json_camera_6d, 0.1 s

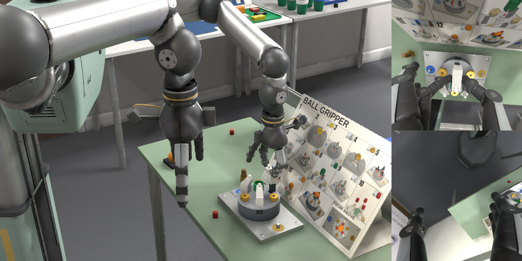R -19 79 934, 4 89 46, 5 -46 88, 126, tips 0 -75 145, 23 74 147, 0 74 147, -23 74 147. L 210 108 1420, 5 88 47, 44 41 -80, 13, tips 0 17 144, 23 -78 145, 0 -14 146, -23 -81 144. Base. Camera 897, -4 -89 -46
{"right": {"position": [-0.019, 0.079, 0.934], "rotation": [-0.998, 0.016, 0.063, 0.048, -0.465, 0.884], "gripper": 0.126, "thumb": [0.000, -0.075, 0.145], "index": [0.023, 0.074, 0.147], "middle": [0.000, 0.074, 0.147], "ring": [-0.023, 0.074, 0.147]}, "left": {"position": [0.210, 0.108, 1.420], "rotation": [0.895, -0.248, 0.372, 0.444, 0.407, -0.798], "gripper": 0.013, "thumb": [0.000, 0.017, 0.144], "index": [0.023, -0.078, 0.145], "middle": [0.000, -0.014, 0.146], "ring": [-0.023, -0.081, 0.144]}, "base": [0.000, 0.000, 0.000]}

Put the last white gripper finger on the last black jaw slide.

{"right": {"position": [-0.019, 0.079, 0.934], "rotation": [-0.998, 0.016, 0.063, 0.048, -0.464, 0.885], "gripper": 0.126, "thumb": [0.000, -0.075, 0.145], "index": [0.023, 0.074, 0.147], "middle": [0.000, 0.074, 0.147], "ring": [-0.023, 0.074, 0.147]}, "left": {"position": [0.211, 0.110, 1.421], "rotation": [0.894, -0.247, 0.372, 0.445, 0.408, -0.797], "gripper": 0.000, "thumb": [0.000, 0.005, 0.140], "index": [0.023, -0.078, 0.145], "middle": [0.000, 0.004, 0.138], "ring": [-0.023, -0.081, 0.145]}, "base": [0.000, 0.000, 0.000]}
